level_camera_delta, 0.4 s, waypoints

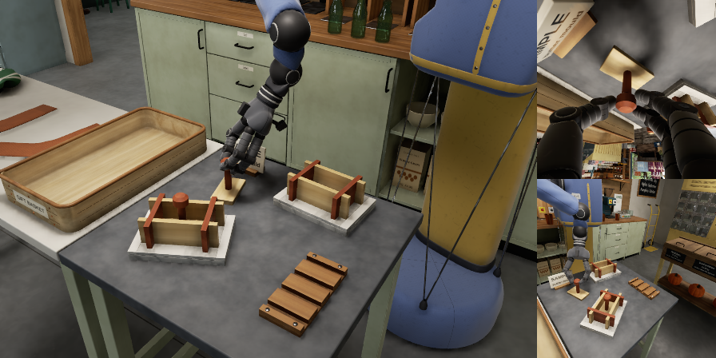R -93 598 1017, -52 84 -17, 31 0 -95, 26, tips 0 -27 176, 15 22 178, -15 21 178. Camera 1493, 1 54 84, 100 -1 0

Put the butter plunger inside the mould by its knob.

R499495500500500500482t500524491i500483494m500484494
